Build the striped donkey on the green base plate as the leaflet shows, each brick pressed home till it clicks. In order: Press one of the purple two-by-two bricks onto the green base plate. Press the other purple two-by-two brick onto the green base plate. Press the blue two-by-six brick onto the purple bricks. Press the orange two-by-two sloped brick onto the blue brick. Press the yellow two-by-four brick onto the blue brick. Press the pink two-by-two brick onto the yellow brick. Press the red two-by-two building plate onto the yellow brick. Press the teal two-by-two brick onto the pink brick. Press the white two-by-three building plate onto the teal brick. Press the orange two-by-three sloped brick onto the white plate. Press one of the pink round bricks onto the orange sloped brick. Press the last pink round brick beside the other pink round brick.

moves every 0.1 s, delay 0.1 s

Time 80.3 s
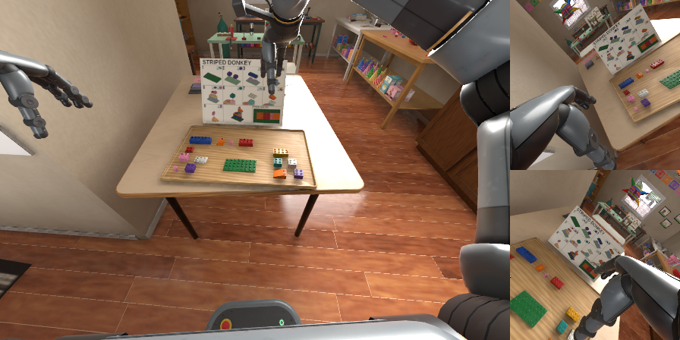C547 R508542373500600500496500600096t517487622i529606624m506607625r482607621e581518301 L398544330500600499504499400096t517513622i529394623m506393625r482393621e370554243

hold
B505500500
B518500500
B533500500
B542500500
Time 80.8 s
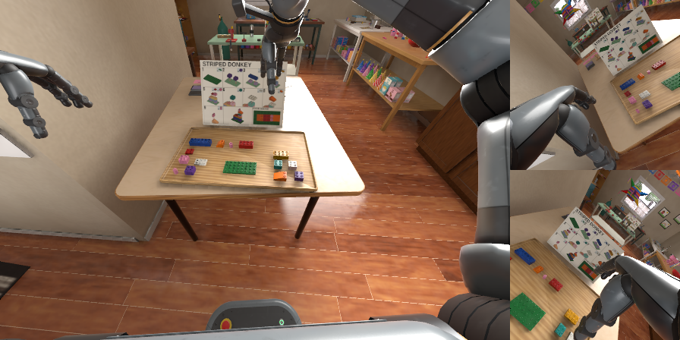C547 R508541373500600501496499600096t517487622i529606624m506607625r482607621e581518301 L398543330500600500504500400096t517513622i529394623m506393625r482393621e370555243

B541500500
B531500500
B514500500
hold
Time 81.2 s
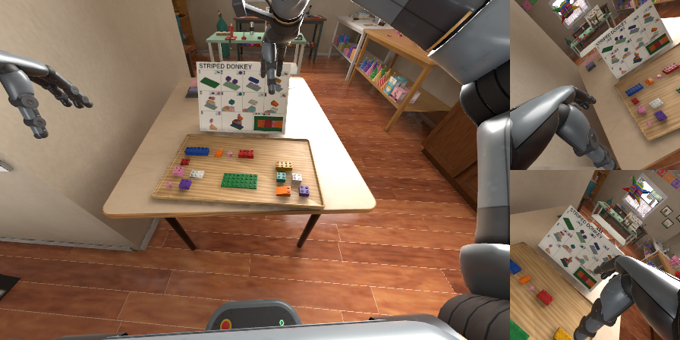C547 R508543373500600499496501600096t517487622i529606623m506607625r482607621e581518299 L398545329500600499504499400096t517513622i529394623m506393625r482393621e371554241

hold
hold
hold
hold
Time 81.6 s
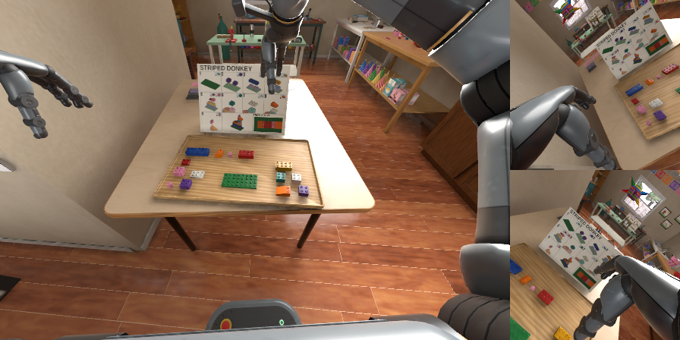C547 R508542373500600500496500600096t517487622i529606623m506607625r482607621e581518301 L398544330500600499504499400096t517513622i529394623m506393625r482393621e370554243

hold
hold
hold
Lr501508501
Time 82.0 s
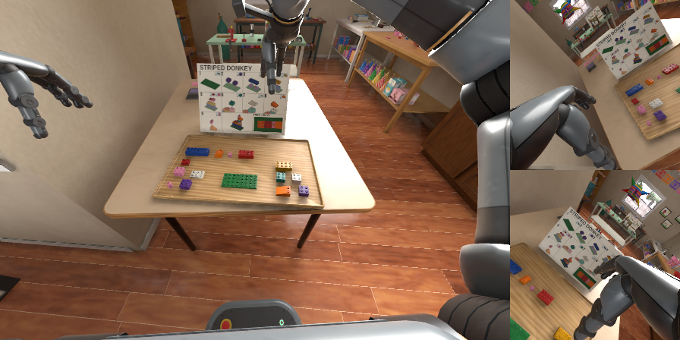C547 R508542373500600500496500600096t517487622i529606623m506607625r482607621e581518301 L398544330500600499504499400096t517513622i529394623m506393625r482393621e370554243

Lr503537497
Lr505563472
Lr504556453
Lr502530451
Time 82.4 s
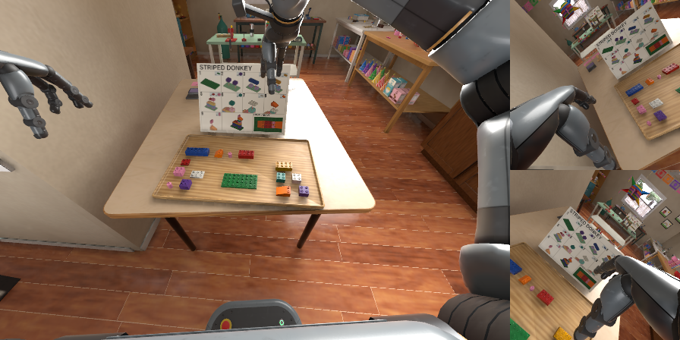C547 R508542373500600500496500600096t517487622i529606623m506607625r482607621e581518301 L398544330500600499504499400096t517513622i529394623m506393625r487454597e370554243

hold
Lr500500489
Lr500499496
R505497501 L503504501t500495501i499505501m500506500
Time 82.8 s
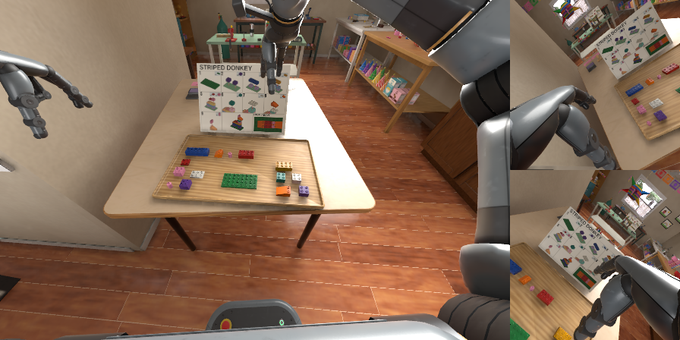C547 R508542373500600500496500600096t517487622i529606623m506607625r482607621e581518301 L398544330500600499504499400096t517513622i529394623m506393625r487460568e370554243

R513493502500502500500 L507512502t500489502i499511501m500511500r500500499
R524487504500504500500 L514523504t500487502i499511501m500512500
R535480505500507500500 L521533507500501500500t500488501i499512500m500512500
R543475506500509500500 L526541508501502500500i499512500m500512500
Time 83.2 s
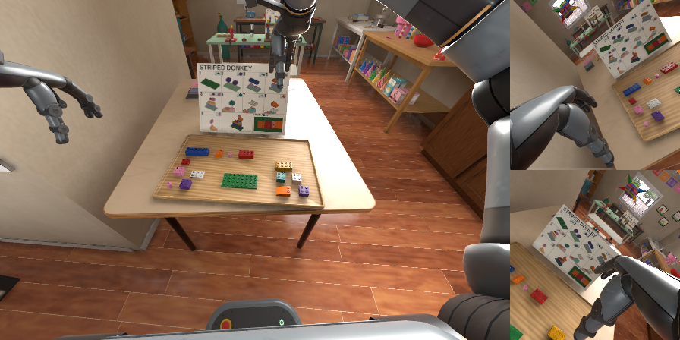C547 R515538374500600500500500600096t517487622i529606623m506607625r482607621e584518300 L402551331500600499504499400082t517503624i528405625m506404625r487460567e371557243

R547473507500511500500 L529545509501504500500i499511500m500512500
R548472508500512500500 L529547509501505500500t500497498i499511500m500512500
R546474508500511500500 L529546509501505500500t500492499i499511500m500512500
R542476507500510500500 L529546509502505500500t500489500i500505500m500505500
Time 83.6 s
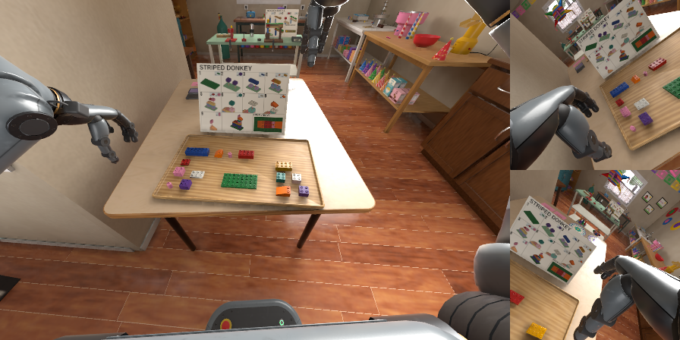C547 R535526377499600500516500599096t517487622i529606623m506607625r482607621e589514295 L414571335499600500498500400060t517496624i527419625m506419625r487460567e371563242

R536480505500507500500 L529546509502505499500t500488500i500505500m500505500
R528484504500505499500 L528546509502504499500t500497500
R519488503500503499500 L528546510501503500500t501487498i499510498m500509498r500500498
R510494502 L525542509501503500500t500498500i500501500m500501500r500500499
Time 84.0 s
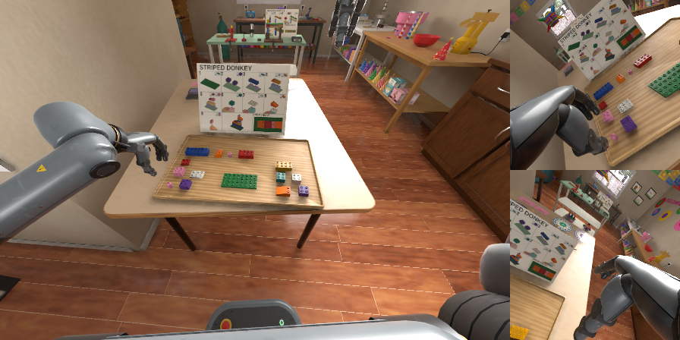C547 R550518380499600500526500596096t517487622i529606623m506607625r482607621e590512292 L427591339500600502492502400043t517485624i526426625m506425625r487460567e372568243

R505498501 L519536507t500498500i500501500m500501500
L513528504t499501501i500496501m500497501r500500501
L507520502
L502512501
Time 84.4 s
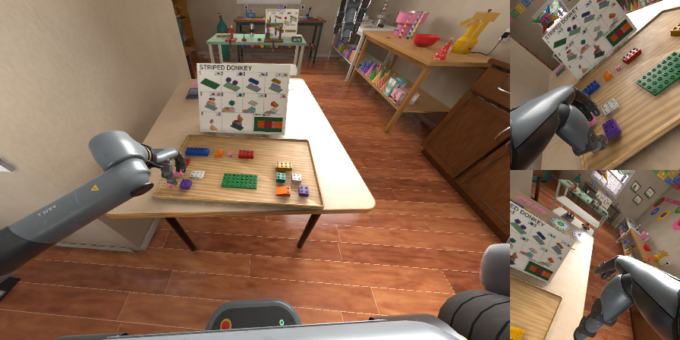C547 R552517380500600500526500596096t517487622i529606623m506607625r482607621e590511292 L435605341500600502490502401038t517481624i526427625m506427624r487460566e375575247

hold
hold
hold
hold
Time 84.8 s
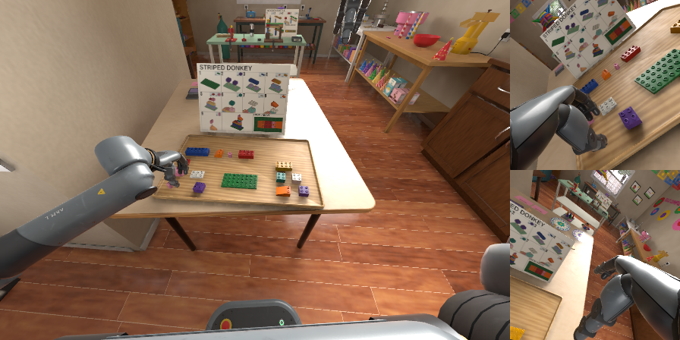C547 R552517380500600500526500596096t517487622i529606623m506607625r482607621e590511292 L435607342500600503490503401038t517480624i526426625m506426625r487460567e376577246

L500500500
hold
L504499499
L512497497
L522495496500501500500
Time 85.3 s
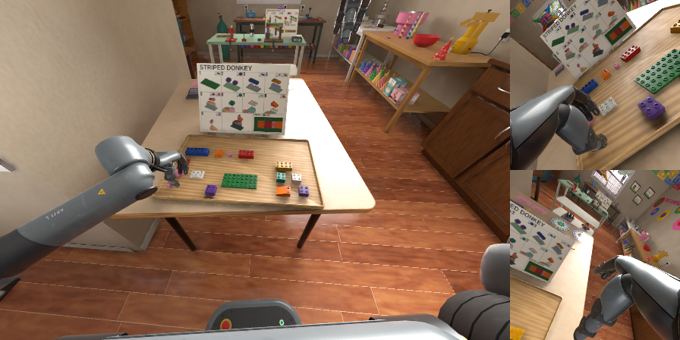C547 R552517380500600500526500596096t517487622i529606623m506607625r482607621e590511292 L436607341500600503490503401038t517480624i526426625m506426625r487460567e376577248

R500500500 L532494494500503500500
L536495493500503499500
L534497493500503499500
L524501495
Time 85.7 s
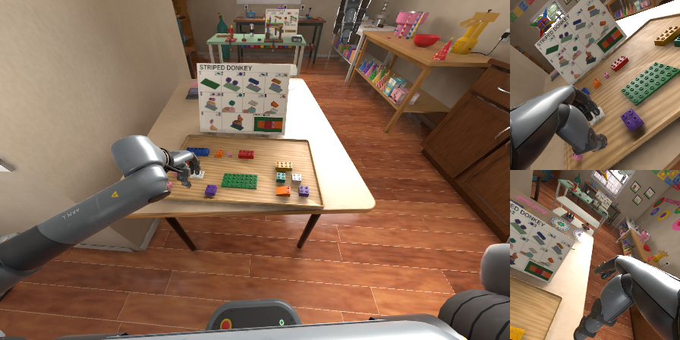C547 R552517380500600500527500596096t517487622i529606623m506607625r482607621e590511292 L449605339501600503486503401038t517480624i526426625m506426625r487460567e380581255

L514506497500501500500
L506507499
hold
hold
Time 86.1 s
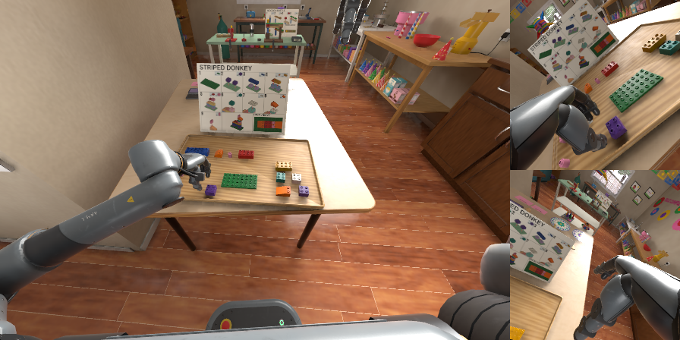C547 R552517380500600500526500596096t517487622i529606623m506607625r482607621e590511292 L455607338500600503485503401038t517480624i526426625m506426625r487460567e382583257

hold
L507496498500498500500
L514493496500497500500
L513498497500498500500
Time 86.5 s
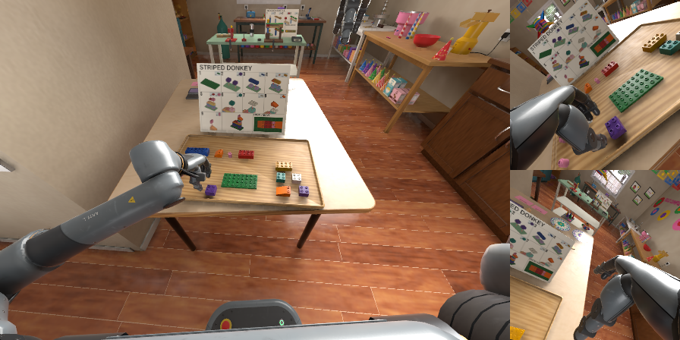C547 R552517380500600500526500596096t517487622i529606623m506607625r482607621e590511292 L457606337501600503487503401038t517480624i526426625m506426625r487460567e383584260

L508505498500498500500
L504506499
hold
hold
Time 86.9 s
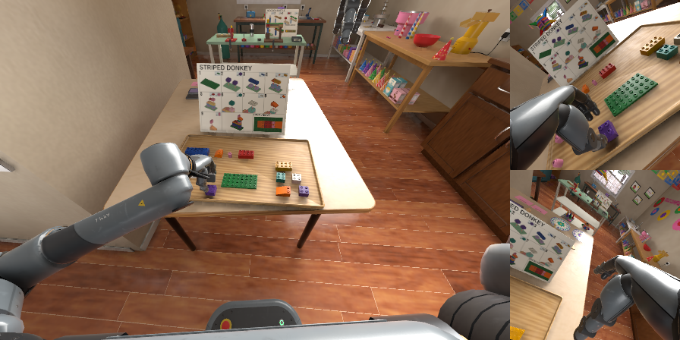C547 R552517380500600500526500596096t517487622i529606623m506607625r482607621e590511292 L460607336500600503489503401038t517480624i526426625m506426625r487460567e385585261

hold
L500506500
L500512499
L500515499
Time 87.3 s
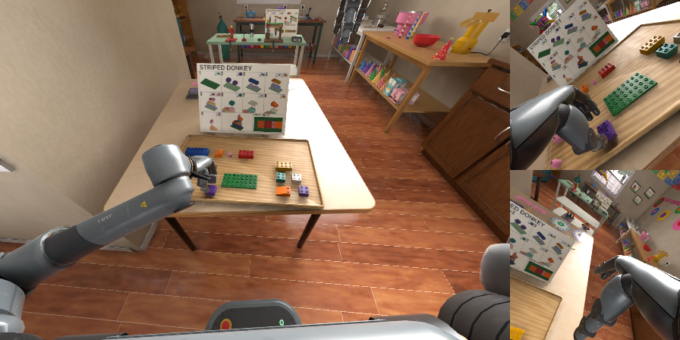C547 R552517380500600500526500596096t517487622i529606623m506607625r482607621e590511292 L460610336500600503489503401038t517480624i526426625m506426625r487460567e385586260

L500514500
L500512501
L499509500
hold
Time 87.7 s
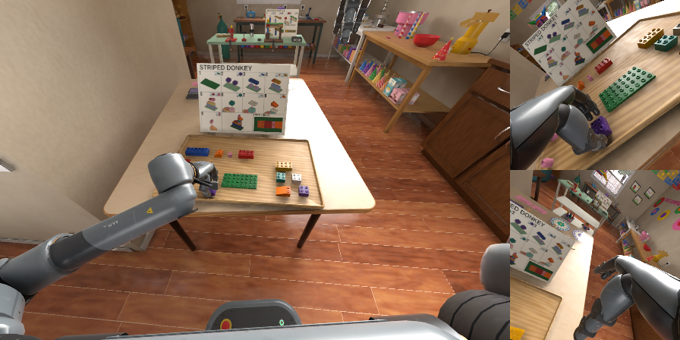C547 R552517380500600500526500596096t517487622i529606623m506607625r482607621e590511292 L460615336500600503489503401038t517480624i526426625m506426625r487460567e385588258

hold
hold
Lt500494500i499505500m500505500
hold
Lt500494500i499506500m500505500
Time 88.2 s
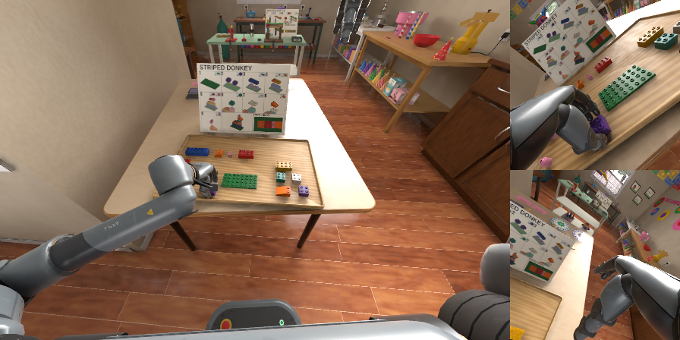C547 R552517380500600500526500596096t517487622i529606623m506607625r482607621e590511292 L460615336500600503489503401033t517478624i526429625m506429625r487460567e385588258

Lt500499500i499506500m500505500
Lt500495499i500503499m500502499
Lt501487497i500505498m500505498r500500497
Lt502478494i499507497m500507497
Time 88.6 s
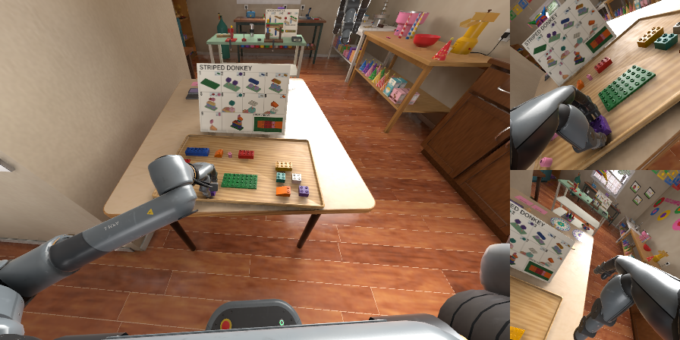C547 R552517380500600500526500596096t517487622i529606623m506607625r482607621e590511292 L460615336500600503489503401028t516476624i525432625m506432624r487460566e385588258

Li499509498m500508497r500500497
L501496500t502480494i499510498m500509497r500500497
L501488501r500500497
L508481506500499500500r500500497
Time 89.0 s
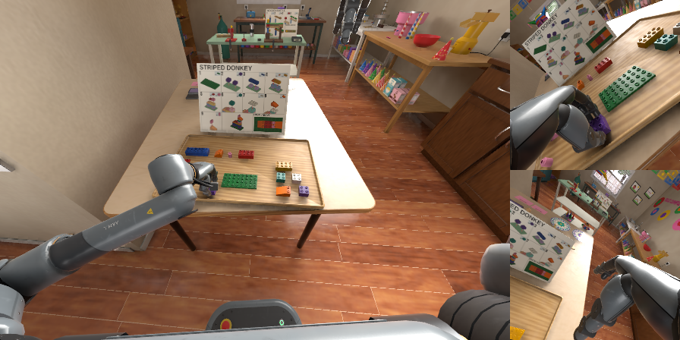C547 R552517380500600500526500596096t517487622i529606623m506607625r482607621e590511292 L460613336501600503489503401026t517474623i525431625m506431624r487460562e385587259

L518479515r500500497
L525483521500499500500e521498537
L527492522500499500500t502481495r500499497
L524500519500499500500
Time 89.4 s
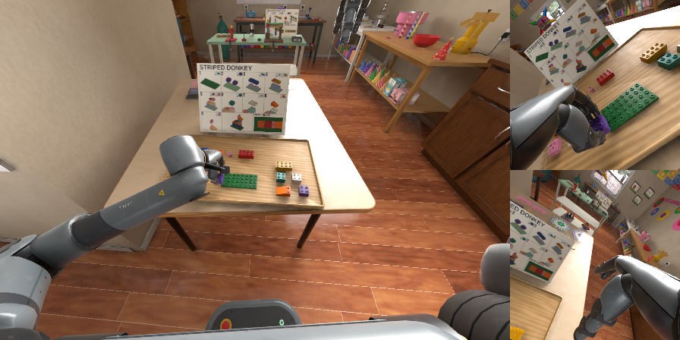C547 R552517380500600500527500596096t517487622i529606623m506607625r482607621e590511292 L468606343500600503491503400026t517474623i525431625m506431624r487460559e391587269

L517505513500499500500
L510508507r500499499
L504510503
L501508501
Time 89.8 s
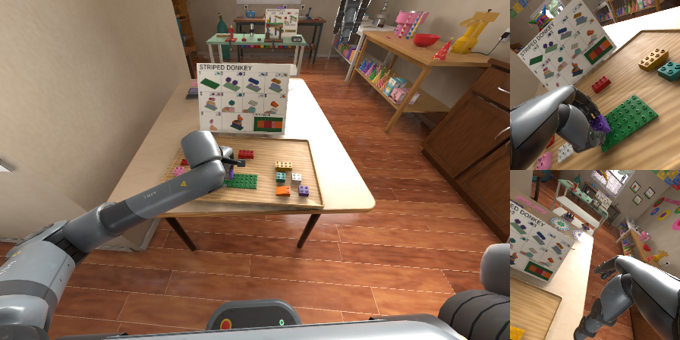C547 R552517380500600500527500596096t517487622i529606623m506607625r482607621e590511292 L475609348500600502492502400026t517474623i525432625m506432624r487458557e398588277

L500504500
hold
hold
L502503500501500499500
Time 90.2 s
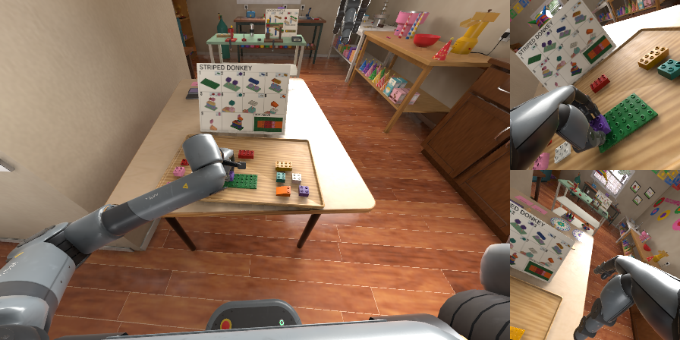C547 R552517380500600500526500596096t517487622i529606623m506607625r482607621e590511292 L475610348500600502492502400026t517474623i525432625m506432624r487458557e398589277

L504505500
L503505500
hold
L500502500
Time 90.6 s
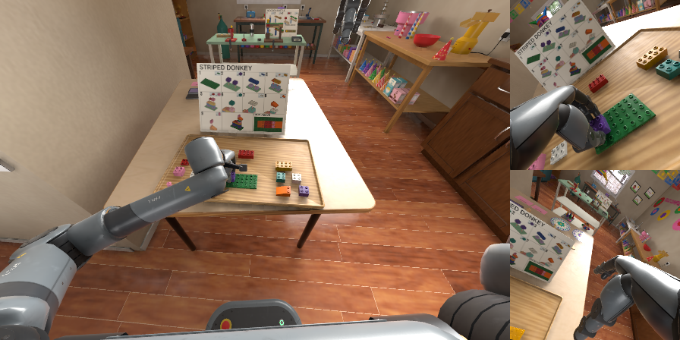C547 R552517380500600500526500596096t517487622i529606623m506607625r482607621e590511292 L476612348501600503492503400026t517474623i525432625m506432624r487458557e398590276

L500502500
L500502500
L500502500
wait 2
L500505500t503476493i499513497m500512496r500499500
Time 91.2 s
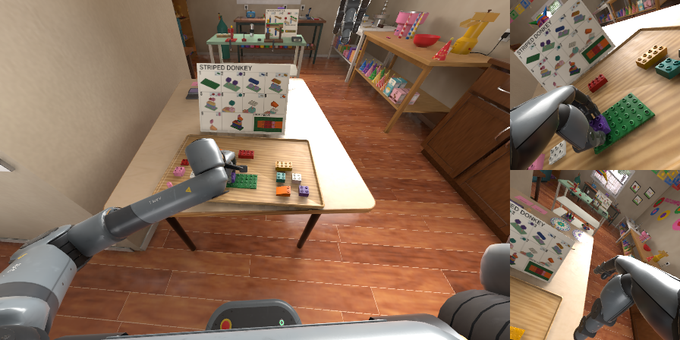C547 R552517380500600500526500596096t517487622i529606623m506607625r482607621e590511292 L476613349501600503492504400026t517474623i525432625m506432624r487458557e398590276

L500508500t503475492i499514496
L500510500
L499512500t503474492
L500512500
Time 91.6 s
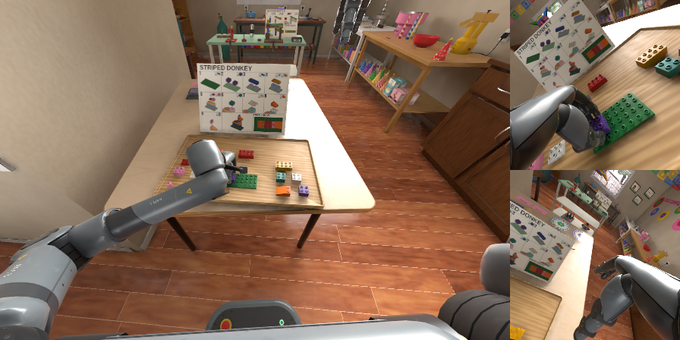C547 R552517380500600500526500596096t517487622i529606623m506607625r482607621e590511292 L476614349501600504492504400026t516474623i525432625m506432624r486457557e399591276

L500515499
hold
L499514500
L499508500
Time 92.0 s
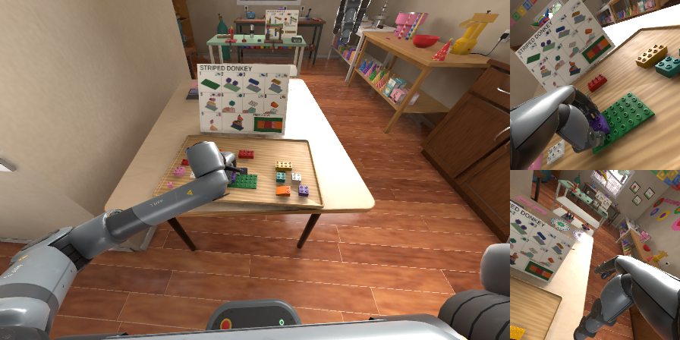C547 R552517380500600500526500596096t517487622i529606623m506607625r482607621e590511293 L476614349501600505492505400026t516474623i525432624m506432624r486457557e398591276

L499503499
L500502500
hold
hold
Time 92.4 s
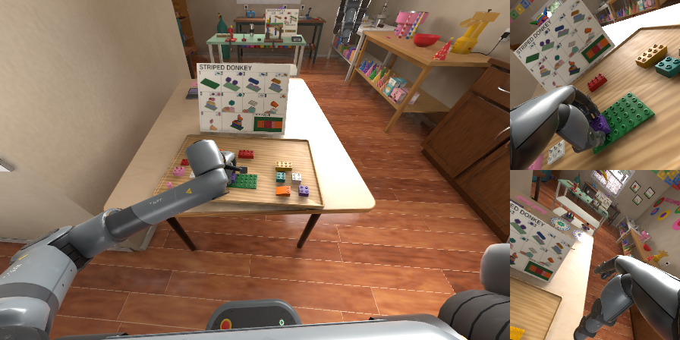C547 R552517380500600500527500596096t517487622i529606623m506607625r482607621e590511292 L476614348501600503492504400026t516474623i525432624m506432624r486457557e399591276

hold
Lt502480495i499510498m500509497
Lt501493498i500503499m500503499
Lt500501500i500499500m500499500
Lt500501500i500499500m500499500
Lt500502500i500498500m500498500
Lt500502500i500498500m500498500
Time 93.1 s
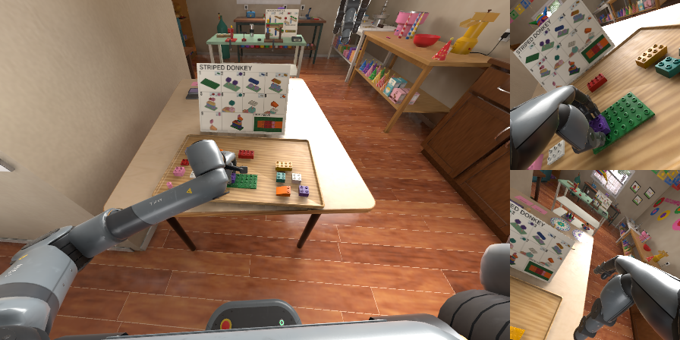C547 R552517380500600500526500596096t517487622i529606623m506607625r482607621e590511292 L476614348501600503492503400030t516476624i526430625m506430624r486457557e399591276

Lt500505500i500495500m500495500r500501501
Lt501505500i500496500m500496500r500501505
Lt501505500i500498500m500498500r500503507
Lt501502500r500502507
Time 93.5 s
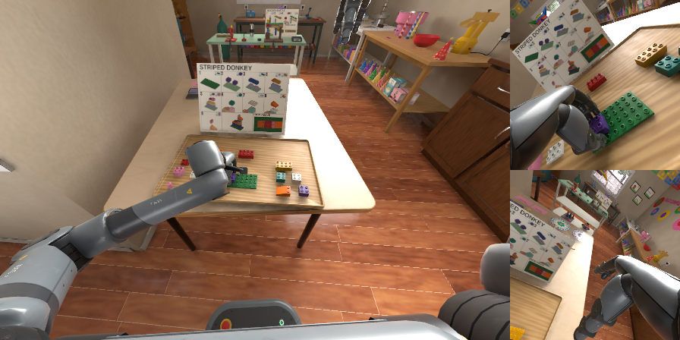C547 R552517380500600500527500596096t517487622i529606623m506607625r482607621e590511292 L476614348501600503492503400037t516480623i526426625m506426624r487458558e399591276

L500499499t500499500r500501505
L501491499r500500503
L505483499
L519480496e512494517
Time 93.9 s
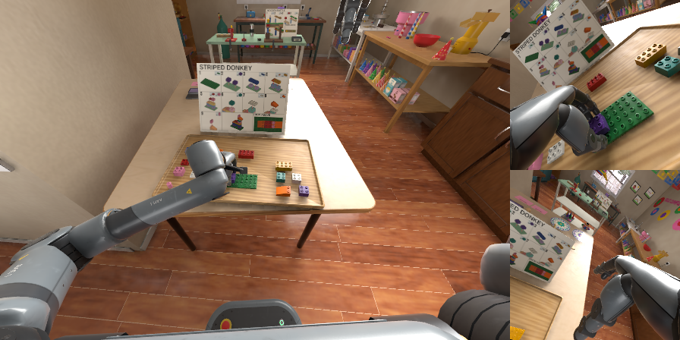C547 R552517380500600500526500596096t517487622i529606623m506607625r482607621e590511292 L476612348501600503492503400038t517481623i526426625m506426624r487460566e399590277

L535482492500501500500
L546488489
L551494488500501501500
L552497488500502501500
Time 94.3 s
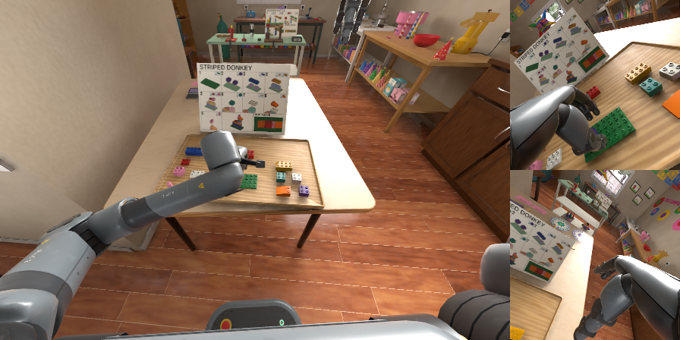C547 R552517380500600500527500596096t517487622i529606623m506607625r482607621e590511292 L492606344501600503491503400038t517480623i526426625m506426624r487460566e412590287

L552497488500502500500
L553497488500502499500e541495518
L552497488500502500500
L551497489500502500500
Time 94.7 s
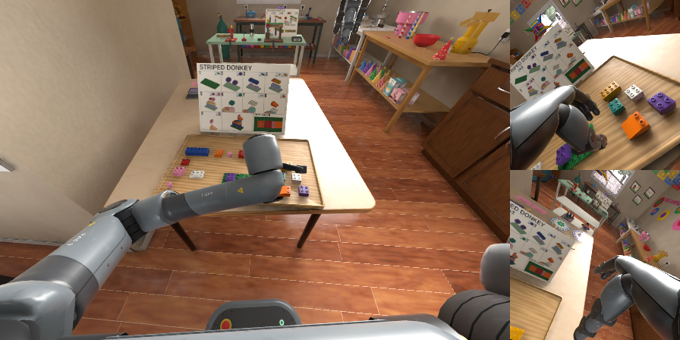C547 R552517380500600500527500596096t517487622i529606623m506607625r482607621e590511292 L515604339500600503488503401038t517480623i526426625m506426624r487460566e430588295

L548498489
L542500490e531485511
L533503492e520477513
L520506495e509482509
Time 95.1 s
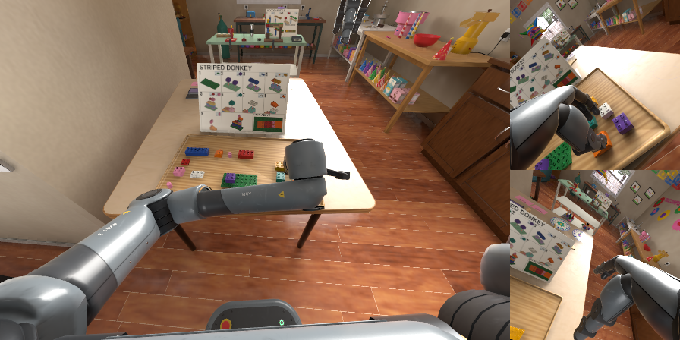C547 R552517380500600500527500596096t517487622i529606623m506607625r482607621e590511292 L534604335500600503487503401038t517480623i526426625m506426624r487460566e445582300

L509508497e503491504
L503506499e500497501
hold
L500501500
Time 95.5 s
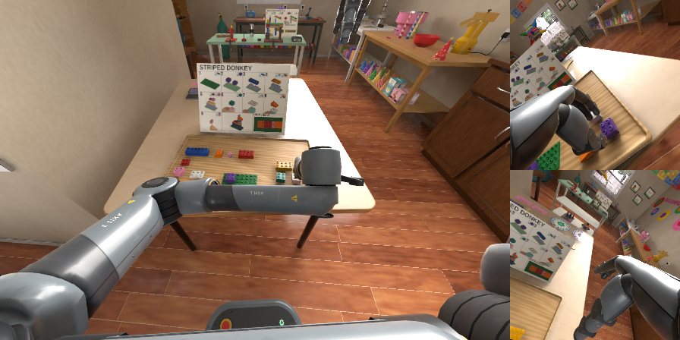C547 R552517380500600500526500596096t517487622i529606623m506607625r482607621e590511292 L539607334500600503487503401038t517480623i526426625m506426624r487460566e446580301

hold
L500501500
L502505501e499494503
L504510502499501500500e499489505
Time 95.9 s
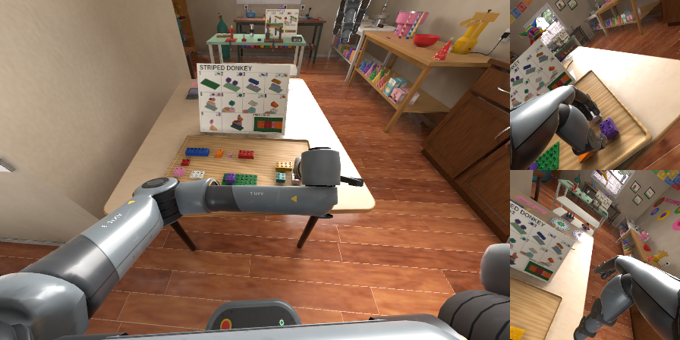C547 R552517380500600500526500596096t517487622i529606623m506607625r482607621e590511292 L539607334501600503487503401038t517480623i526426625m506426624r487460566e446580301

L504514502e500494503
L502516501500500500500e500501500
L500513500
L500509500
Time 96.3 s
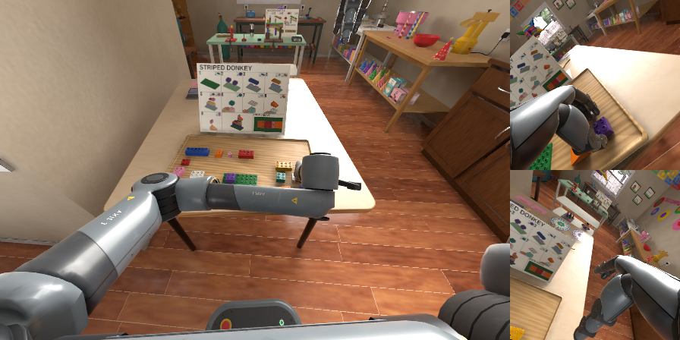C547 R552517380500600500527500596096t517487622i529606623m506607625r482607621e590511292 L540613335500600503486503401038t517480623i526426625m506426624r487460566e445578302

hold
hold
hold
hold
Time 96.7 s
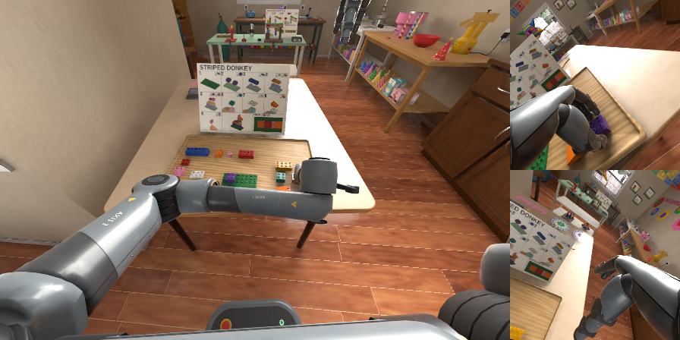C547 R552517380500600500526500596096t517487622i529606623m506607625r482607621e590511292 L540615335501600503486503401038t517480623i526426625m506427624r487460566e445578302

hold
hold
Lt500495500i500505500m500505500
hold
Li500505500m500505500
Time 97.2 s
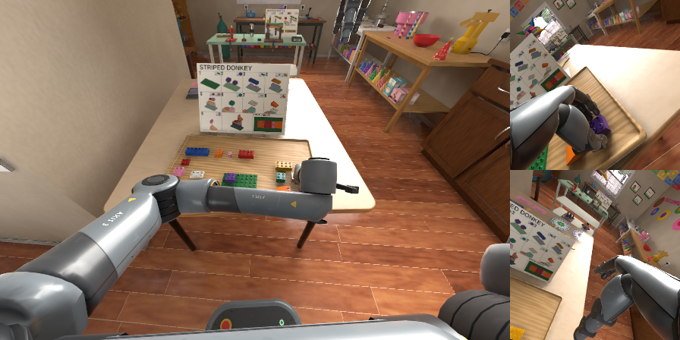C547 R552517380500600500526500596096t517487622i529606623m506607625r482607621e590511292 L540615335500600503486503401034t517478623i526428625m506428624r487460566e445578302

Lt500496500i500505500m500505500
Lt500498500i500502500m500501500
Lt501490498i500504499m500504499r500500498
Lt502482495i499507497m500506497r500500497
Lt502480494i499509497m500508496
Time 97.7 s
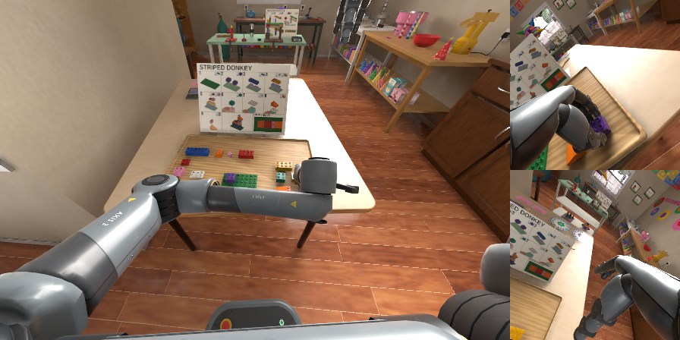C547 R552517380500600500526500596096t517487622i529606623m506607625r482607621e590511292 L540615335500600503486503401028t517476624i525432625m506432625r487460565e445578302

L499496500t502480495i499511498m500510497r500500497
L499488500t501482495i499511498m500510497r500500497
L491482502
L479479505r500500497
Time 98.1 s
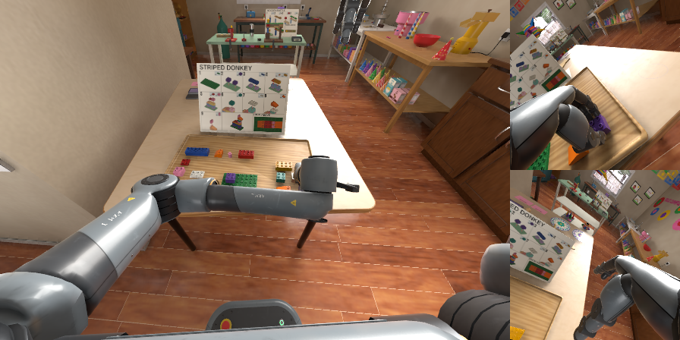C547 R552517380500600500526500596096t517487622i529606623m506607625r482607621e590511292 L540613335500600503486503401026t517475623i525432625m506432624r487460562e445578302

L466483509500499500500
L457490512500498500500
L453496513500498500500t502481495r500499498e458499494
L451499513499497500500e457498491
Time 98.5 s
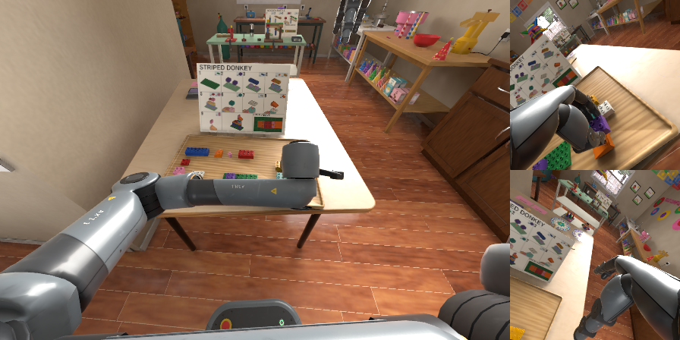C547 R552517380500600500526500596096t517487622i529606623m506607625r482607621e590511292 L524606339501600503488503401026t516475623i525432625m506432624r487460559e429577301

L452500512e461498489
L454500512500498501500r500499499
L458501511
L464503509
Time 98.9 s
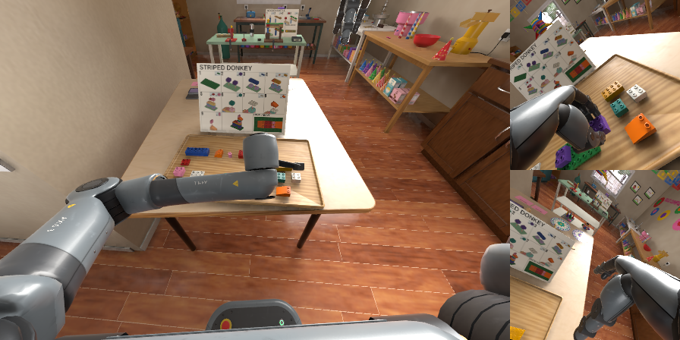C547 R552517380500600500526500596096t517487622i529606623m506607625r482607621e590511292 L504606345500600503491503400026t516475623i525432625m506432624r487458557e412576295

L473506507500499500500
L481508505
L489510503
L496510501
